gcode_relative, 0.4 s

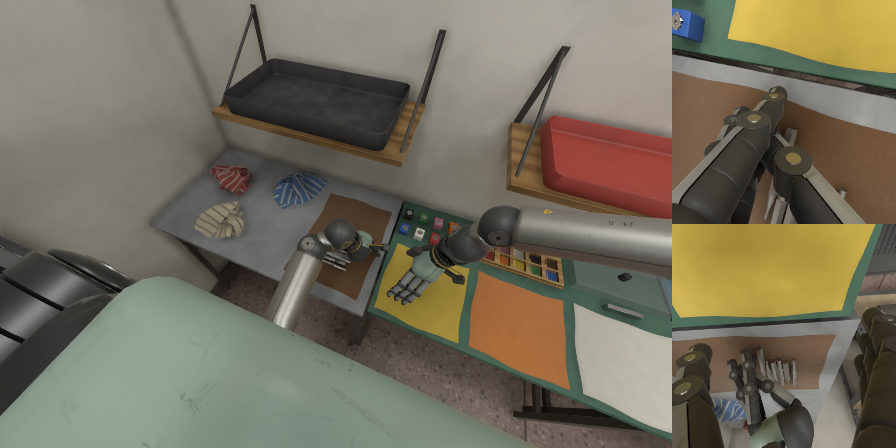R 462 -42 108, 0 34 -94, -100 0 0, 126, tips 0 -75 145, 23 74 147, 0 74 147, -23 74 147. L 516 75 47, 37 -31 -88, -93 -13 -35, 0, tips 0 -28 138, 23 -6 155, 0 -39 157, -23 -8 155. Base. Head 23 54. Camera 121 27 756, 53 23 -81, 39 -92 0

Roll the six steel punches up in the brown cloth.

T2 G91 G1 X-8.5 Y-22.8 Z-6.5
T2 M100 (thumb) 0.0 2.9 2.0
T2 M100 (middle) 0.0 -0.5 -1.1
